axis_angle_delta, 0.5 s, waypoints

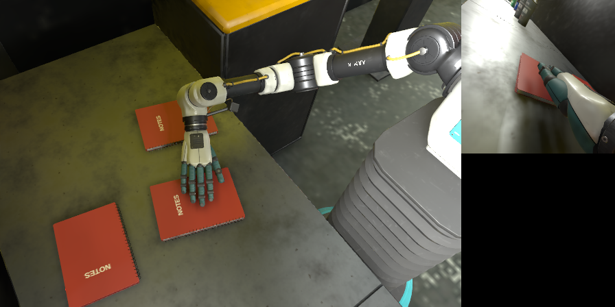R 481 -359 882, 10 31 -94, 50 81 32, 29, tips 55 104 74, 27 142 98, 4 153 104, -17 143 99, -40 121 87. Camera 723 50 1730, -34 -44 -83, -82 56 4

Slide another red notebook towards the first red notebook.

position: 0.0 -0.1 1.7; rotation: -0.75 0.65 0.15 0.5; gripper: 2.9; thumb: 0.1 0.0 0.1; index: -0.1 0.1 -0.1; middle: 0.0 0.1 -0.2; ring: 0.0 0.3 -0.4; little: 0.0 0.2 -0.1
